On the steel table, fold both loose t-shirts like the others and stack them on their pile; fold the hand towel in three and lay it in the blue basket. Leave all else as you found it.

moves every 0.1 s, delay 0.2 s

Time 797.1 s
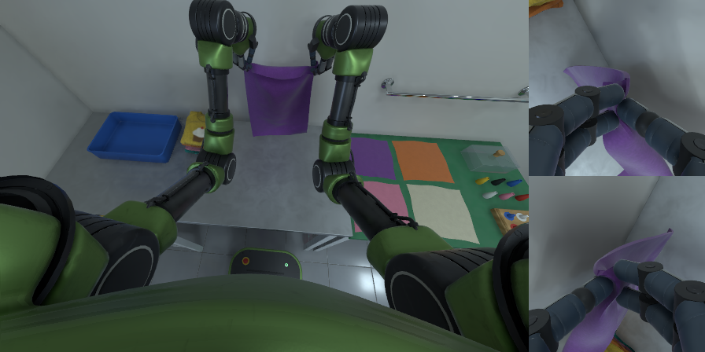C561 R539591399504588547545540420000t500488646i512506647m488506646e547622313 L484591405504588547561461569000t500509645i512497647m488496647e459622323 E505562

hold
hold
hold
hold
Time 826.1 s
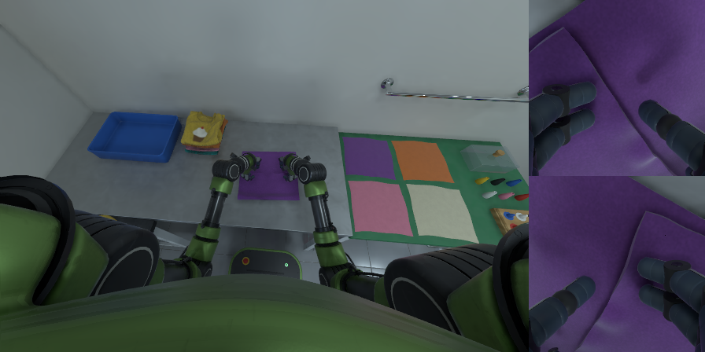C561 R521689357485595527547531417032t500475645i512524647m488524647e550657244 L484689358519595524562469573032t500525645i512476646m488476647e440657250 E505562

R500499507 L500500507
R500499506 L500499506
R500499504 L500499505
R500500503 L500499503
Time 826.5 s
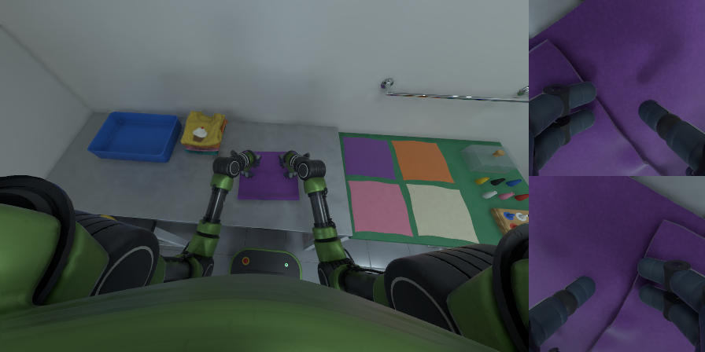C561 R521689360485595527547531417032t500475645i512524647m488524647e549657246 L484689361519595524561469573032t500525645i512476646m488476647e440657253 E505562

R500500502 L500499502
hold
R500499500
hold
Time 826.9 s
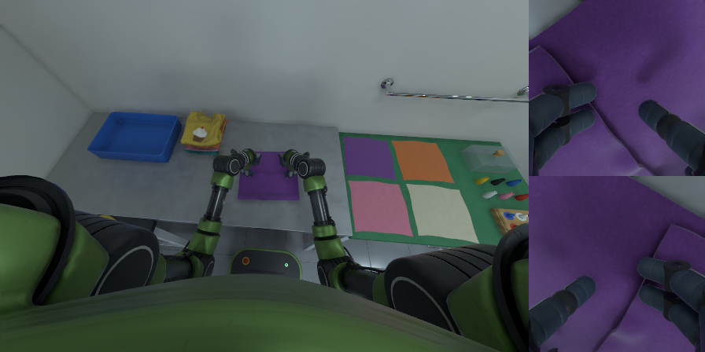C561 R521689361485595527547531417032t500475645i512524647m488524647e549657248 L484689362519595524561469573032t500525645i512476646m488476647e441657254 E505562

hold
R500499500 L500499500
R501498501 L500498501
R502496503499501500500 L499497504499499500500
R503495505498502499500 L497495506498498501500
R504493507497502498500 L496493508497496502500
R505492510496503498500 L495492510497496502500
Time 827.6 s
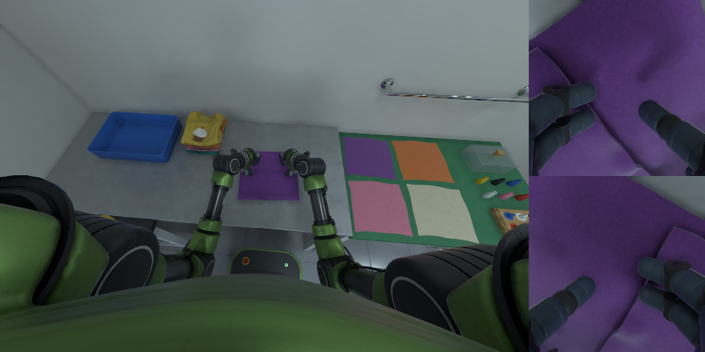C561 R521688362485595526547530417032t500475645i512524647m488524647e549657249 L484688363519595523561470573032t500525645i512476646m488476647e441657256 E505562

R507491512495503498500 L494492512496495503500
R508491514495504497500 L493491515496494504500
R509493515495505497500 L492493516495493504500
R510495517494505496500 L491494517494493504500
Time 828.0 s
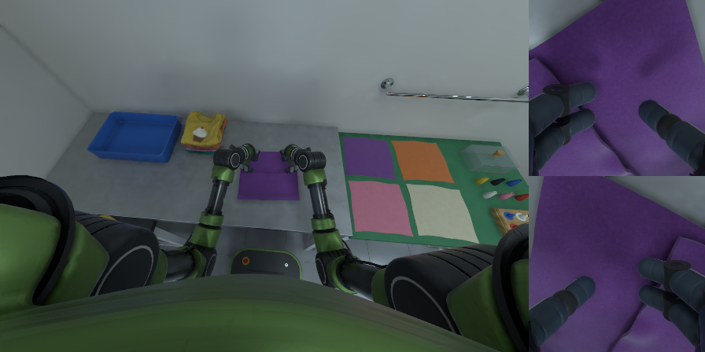C561 R523686366488597522545525414032t500475645i512524647m488524647e548656256 L482686367515597520558475577032t500525645i512476646m488476647e443657262 E505562

R511497518493505497500 L490497519493493504500
R512499520493506497500 L489499520493493504500
R513501520493506497500 L488501521493493504500
R513502520493506496500 L488502521493493504500
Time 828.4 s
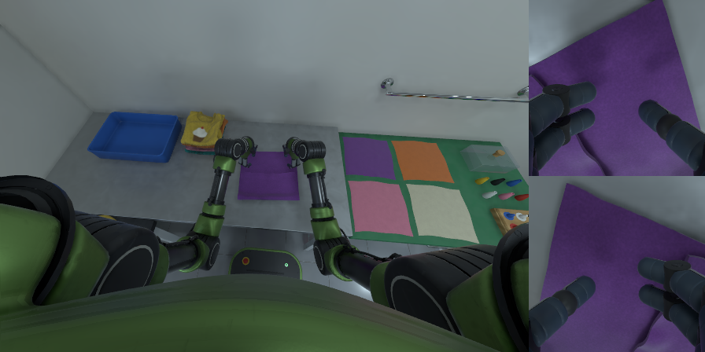C561 R527684371493599515540517410032t500475645i512524647m488524647e547654265 L479684373509599514552483583032t500525645i512476646m488476647e445655271 E505562

R511503519493505496500 L489503519493493504500
R509503516493505497500 L491503516494493504500
R506504512494505497500 L494504512495493503500
R504506508495505498500 L497506508496494503500
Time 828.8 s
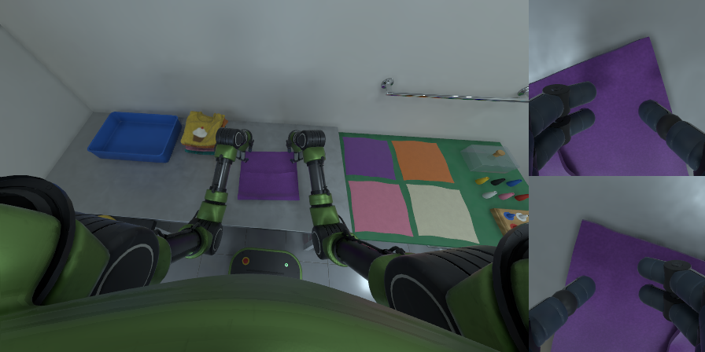C561 R531686378497600507534507406032t500475645i512524647m488524647e547651275 L475686380504600506546493589032t500525645i512476646m488476647e447653280 E505562

R502509504 L499509504497496502500
R500511502498503499500 L500511502
R500512501 L500512501499498500500
R500512501 L500512500
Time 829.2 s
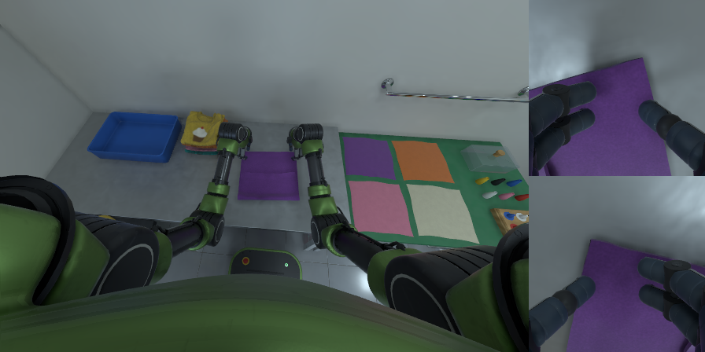C561 R533688381499600501530501404032t500475645i512524647m488524647e546649279 L474688383500600501540499592032t500525645i512476646m488476647e448651284 E505562

R500510500500501500500 L500510500
R500509499 L500509500500499501500
R500506499500501500500 L500506499
R500504499 L500504499
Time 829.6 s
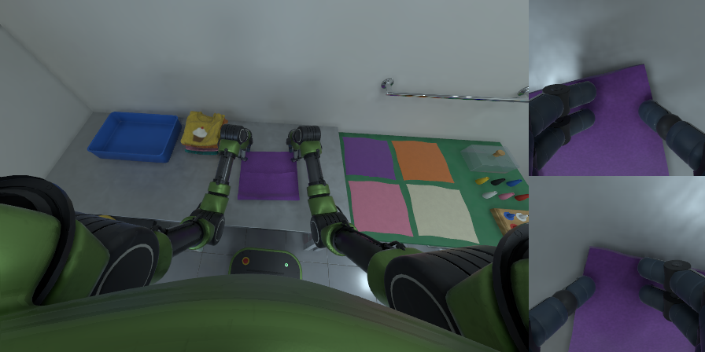C561 R533692381500600500528500404032t500475645i512524647m488524647e546649279 L474692383500600500539500592032t500525645i512476646m488476647e448651284 E505562

L500503499
hold
Lt500499500
hold
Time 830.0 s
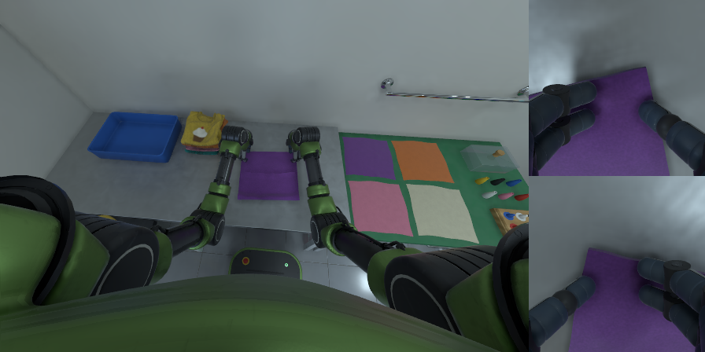C561 R533693382500600500527500404032t500475645i512524647m488524646e546649280 L474693384500600501538500592032t500525645i512476646m488476646e448651285 E505562

R500503499 Li500499501
Lm500500501
Rt500505500i500495500m500496500 Lt500495500i500504500m500504500
Li500505500
Ri500495500m500496500 Lt500495500i500505500m500505500
Rt500504500i500495500m500496500 Lt500495500i500504500m500504500
Rt500504500i500495500m500496500 Lt500495500i500504500m500504500
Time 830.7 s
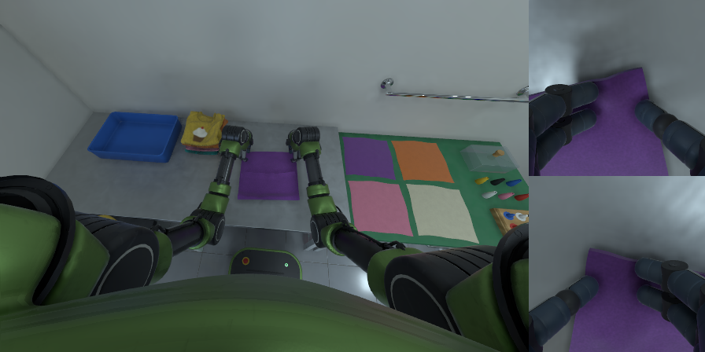C561 R533693382500600500527500404026t500478645i512521646m488522646e546649280 L474693384500600501538500592026t500522645i512479646m488478646e448651285 E505562

Rt500504500i500496500m500496500 Lt500495500i500504500m500504500
Rt500504500i500496500m500496500 Lt500495500i500504501m500504501
Rt500504500i500496500 Lt500495500i500504501m500504501
Rt500504500i500496500m500497500 Lt500494500i500504501m500504501
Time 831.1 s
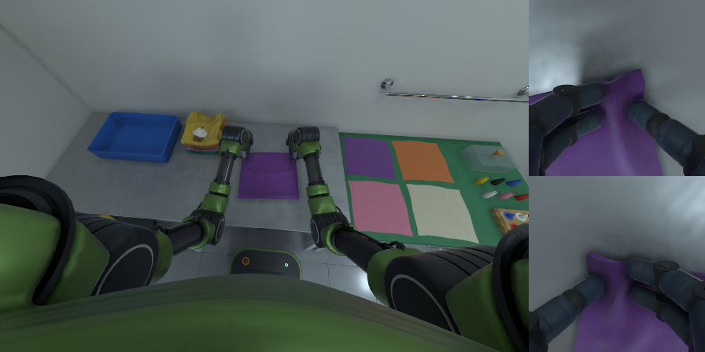C561 R533693382500600500527500404016t500482645i512515646m488517646e546649280 L474693384500600501538500592015t500516646i512484646m488483646e448651285 E505562

Rt500504501i500496501m500497501 Lt500494500i500505500m500505500
Rt500505500i500496501m500497501 Lt500494500i500506500m500505500
Rt500505500i500496501m500496501 Lt500493499i500506500m500505500
Rt500506500i500495500m500495500 Lt500495499i500506500m500505500
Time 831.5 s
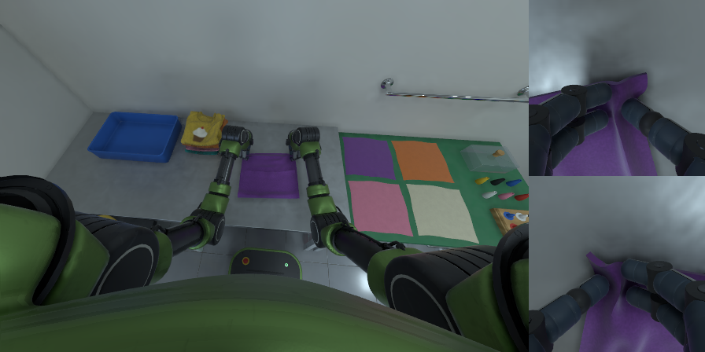C561 R533693382500600501527501404009t500486646i512511647m488513646e546649280 L475693384500600501538499592005t500511646i512489647m488488647e448651285 E505562

Rt500506500i500494500m500495500 Lt500498499i500507499m500505500
Rt500501499i500494499m500494499 Li500502499m500506500
Ri500495499m500494500 Lm500506500
Ri500498499m500493500 Lm500507499
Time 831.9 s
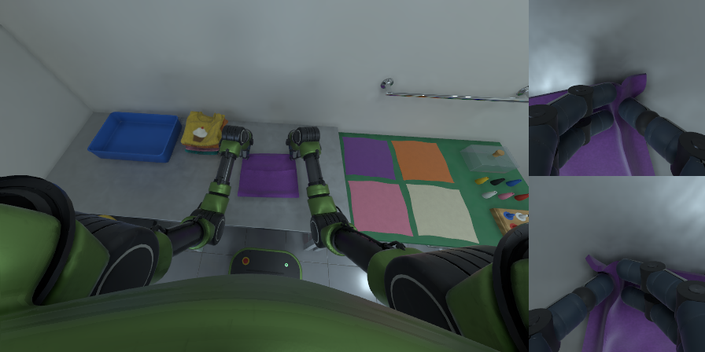C561 R533693382500600501527501404003t500489647i512508648m488510647e546649280 L475693384500600501538499592002t500511647i512492648m488492647e448651285 E505562

Rm500493499 Lt500493497i500505498m500504498
Ri500497499m500497499 Lt500487494i500510496m500508495
Rt500510496i500493497m500494497 Lt500481491i500514494m500512493
Rt500515493i500488495m500490495 Lt500481491i500514494m500514494
Rt500519491i500486493m500487493
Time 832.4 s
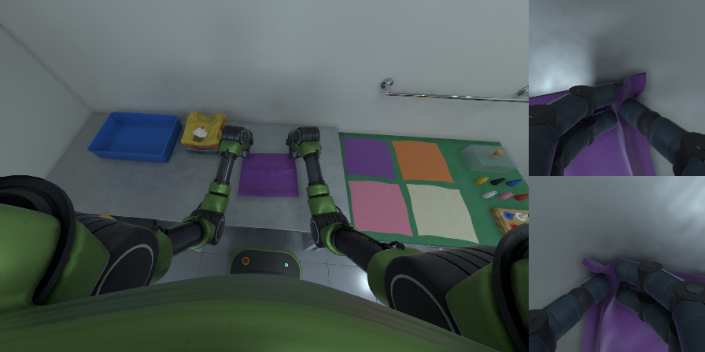C561 R533693382500600500527501404002t500487646i512505647m488505647e546649280 L475693384500600501538499592000t500510646i512493647m488494647e448651285 E505562

hold
Ri500487494
hold
Lm500513494
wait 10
R501502498 L499502498
R501501498500500500500 L499501498
R501498496501500500500 L499498496501500500500
R501495495502499500500 L499495495
R501492493503499500500 L499492493503501500500
R500488492504498499500 L499488492504502500500
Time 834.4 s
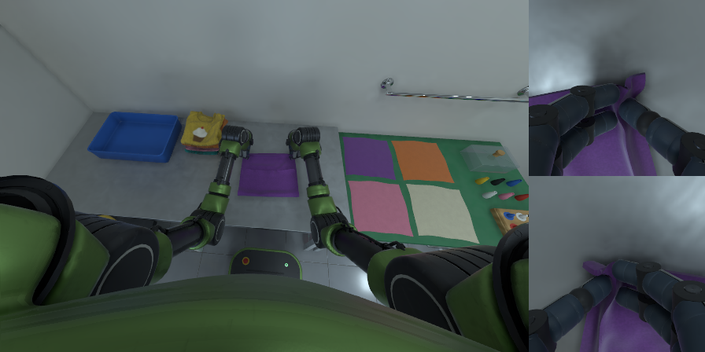C561 R533693381500600501527501404001t500487646i512505646m488505646e546649278 L474693383500600501538499592000t500510646i512494646m488494647e448652283 E505562

R500485490505498499500 L499485490505502500500
R500483488505498499500 L499483488506502500500
R500481485506498500500 L499481486506502500500
R500480483507497500500 L499480483507503500500
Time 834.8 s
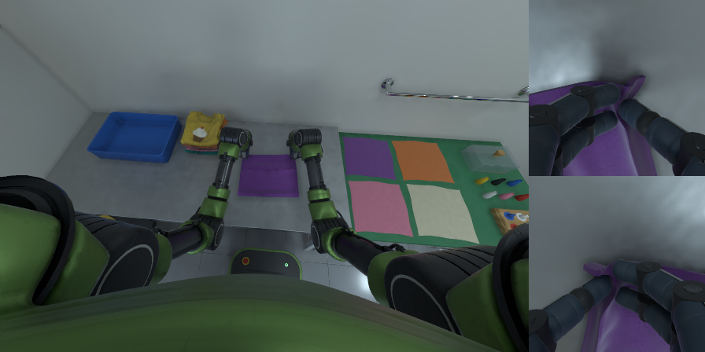C561 R533689378500600506529506405001t500487646i512505647m488505646e547651273 L474689381500600506540495592000t500510646i512494646m488494647e447653279 E505562

R500479480509497500500 L499478480509503500500
R500478478510497499500 L499478478510503501500
R500477476511497499500 L499478475512503501500
R500478474512497499500 L499478474512503501500
